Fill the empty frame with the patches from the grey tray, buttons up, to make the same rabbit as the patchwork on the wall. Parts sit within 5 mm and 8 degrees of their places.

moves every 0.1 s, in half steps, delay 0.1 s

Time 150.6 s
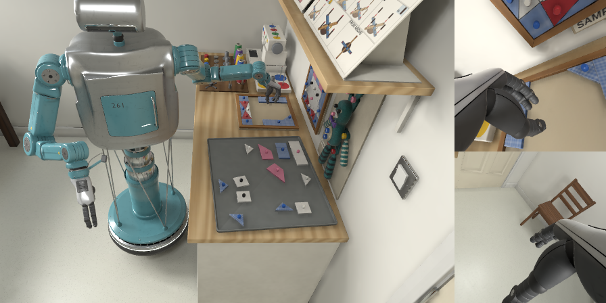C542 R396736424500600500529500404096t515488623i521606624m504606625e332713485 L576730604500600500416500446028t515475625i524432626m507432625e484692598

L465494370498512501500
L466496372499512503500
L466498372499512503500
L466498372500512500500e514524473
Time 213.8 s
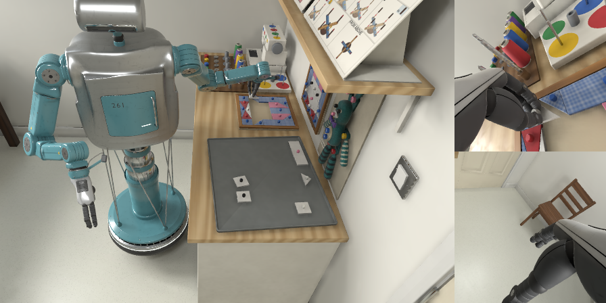C542 R396736424500600500529500404096t515488623i521606624m504606625e332713485 L553732625500600500535500406006t514464625i524443626m506442626e490697593

L500512504500494500500
L501504502
hold
hold
hold
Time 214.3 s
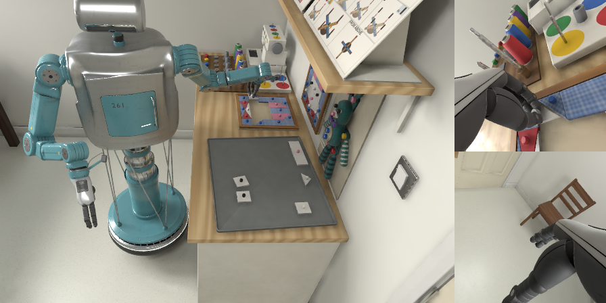C542 R396736424500600500529500404096t515488623i521606624m504606625e332713485 L554734626499600500540500408006t514464625i524443626m506442626e492697592

L502510499500508500500
L503518496500512500500
L501522497
L500522500
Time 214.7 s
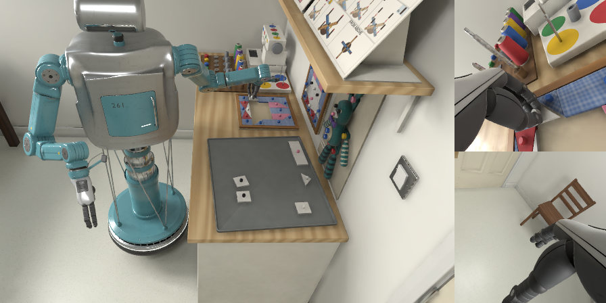C542 R396736424500600500529500404096t515488623i521606624m504606625e332713485 L554736626500600500535500406006t514464625i524443626m506442626e491697592

L498516505
L497510508
L498506505
L499504503
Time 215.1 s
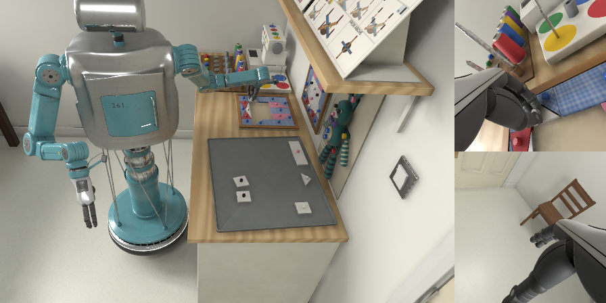C542 R396736424500600500529500404096t515488623i521606624m504606625e332713485 L554739627499600500535500406006t514464625i524444626m506442626e491698591

L500504500
L500504500500502500500
hold
hold
L500502500t499496499i500501500m500502500
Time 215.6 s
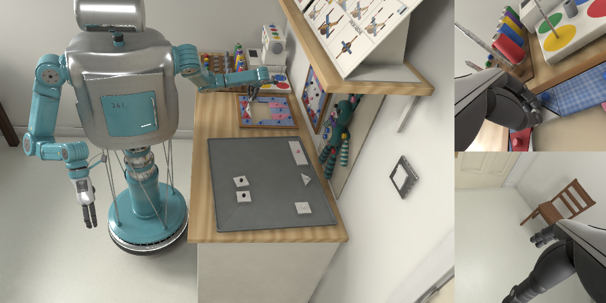C542 R396736424500600500529500404096t515488623i521606624m504606625e332713485 L554739627500600500534500406007t514464625i524443626m506441626e490698591

Lt500501500i500500501m500501500
Li500499500m500499500
Lt500502500i500498500m500498500
Lt500502500i500497500m500497500
L500498500t500503500i500496500m500496500
L500480500t500508499i500490499m500491499
L501462497t501508499i500489499m500491499
